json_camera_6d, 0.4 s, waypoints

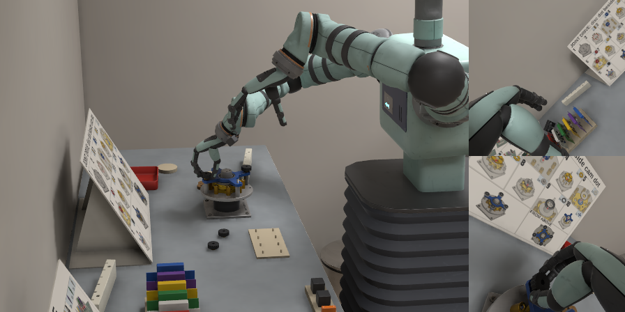R -74 47 2062, -1 94 34, -94 -13 33, 24, tips 12 20 105, 18 57 105, 3 56 105. L 46 -66 1530, -1 94 34, 99 -3 11, 81, tips 13 10 103, 18 -89 104, 3 -90 105. Base. Camera 859, 0 -94 -34
{"right": {"position": [-0.074, 0.047, 2.062], "rotation": [-0.349, 0.316, -0.882, -0.937, -0.125, 0.326], "gripper": 0.024, "thumb": [0.012, 0.020, 0.105], "index": [0.018, 0.057, 0.105], "middle": [0.003, 0.056, 0.105]}, "left": {"position": [0.046, -0.066, 1.530], "rotation": [-0.112, -0.339, 0.934, 0.994, -0.033, 0.107], "gripper": 0.081, "thumb": [0.013, 0.010, 0.103], "index": [0.018, -0.089, 0.104], "middle": [0.003, -0.090, 0.105]}, "base": [0.000, 0.000, 0.000]}

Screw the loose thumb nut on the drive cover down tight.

{"right": {"position": [-0.074, 0.047, 2.063], "rotation": [0.329, 0.322, -0.888, -0.944, 0.115, -0.309], "gripper": 0.032, "thumb": [0.010, 0.016, 0.105], "index": [0.018, 0.061, 0.105], "middle": [0.003, 0.060, 0.105]}, "left": {"position": [0.046, -0.067, 1.531], "rotation": [-0.112, -0.338, 0.935, 0.994, -0.032, 0.107], "gripper": 0.081, "thumb": [0.013, 0.010, 0.103], "index": [0.018, -0.089, 0.104], "middle": [0.003, -0.090, 0.105]}, "base": [0.000, 0.000, 0.000]}
